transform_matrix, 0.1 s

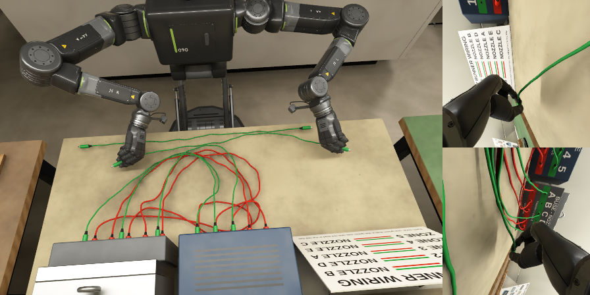R 465 -265 57, 34 -80 -50, 92 39 -1, 0, tips 15 36 124, 17 58 126, 7 45 62, -10 43 55, -22 42 50. L 471 477 68, 25 74 -62, -94 34 1, 1, tips 15 -35 124, 16 -57 126, 6 -45 62, -10 -43 56, -22 -42 51. Base. Camera 881 63 887, -47 1 -88, 6 100 -2
right matrix: -0.200 0.920 0.337 0.465 0.458 0.392 -0.798 -0.265 -0.866 -0.005 -0.500 0.057; gripper: 0.000; thumb: 0.015 0.036 0.124; index: 0.017 0.058 0.126; middle: 0.007 0.045 0.062; ring: -0.010 0.043 0.055; little: -0.022 0.042 0.050
left matrix: -0.220 -0.942 0.255 0.471 -0.582 0.336 0.740 0.477 -0.783 0.015 -0.622 0.068; gripper: 0.001; thumb: 0.015 -0.035 0.124; index: 0.016 -0.057 0.126; middle: 0.006 -0.045 0.062; ring: -0.010 -0.043 0.056; little: -0.022 -0.042 0.051
base: 0.000 0.000 0.000

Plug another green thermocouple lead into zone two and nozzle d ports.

right matrix: -0.262 0.852 0.454 0.494 0.419 0.524 -0.742 -0.266 -0.870 -0.004 -0.494 0.068; thumb: 0.019 0.059 0.115; index: 0.020 0.033 0.116; middle: 0.007 0.045 0.063; ring: -0.010 0.043 0.056
left matrix: -0.312 -0.878 0.364 0.506 -0.563 0.480 0.673 0.439 -0.765 0.005 -0.644 0.080; gripper: 0.000; thumb: 0.018 -0.057 0.116; index: 0.020 -0.035 0.116; little: -0.021 -0.042 0.051
